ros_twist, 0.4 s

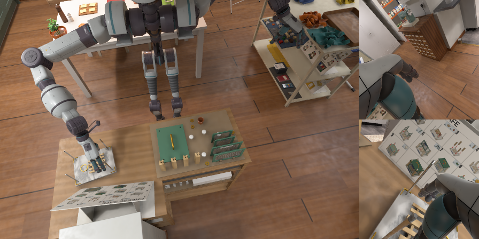R 687 -408 67, 3 -1 -100, 97 25 3, 119, tips 21 -11 153, 34 129 154, 9 127 154. L 267 739 409, 0 1 -100, -38 -92 -1, 119, tips 22 14 152, 30 -130 154, 6 -130 154. Base. Camera 1173 57 1210, -52 3 -86, 12 99 -4

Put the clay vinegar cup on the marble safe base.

right_twist: {linear: {x: -0.004, y: 0.007, z: 0.095}, angular: {x: 0.00, y: 0.00, z: 0.00}}
right_gripper: {position: 0.105}
right_thumb: {thumb_x: 0.000, thumb_y: 0.023, thumb_z: 0.000}
right_index: {index_x: 0.000, index_y: -0.018, index_z: -0.001}
right_middle: {middle_x: 0.001, middle_y: -0.021, middle_z: 0.000}
left_twist: {linear: {x: 0.000, y: 0.000, z: 0.000}, angular: {x: 0.00, y: 0.00, z: 0.00}}
left_gripper: {position: 0.119}
left_thumb: {thumb_x: 0.000, thumb_y: 0.000, thumb_z: 0.000}
left_index: {index_x: 0.000, index_y: 0.000, index_z: 0.000}
left_middle: {middle_x: 0.000, middle_y: 0.000, middle_z: 0.000}
cmd_vel: {linear: {x: 0.000, y: 0.000}, angular: {z: 0.000}}
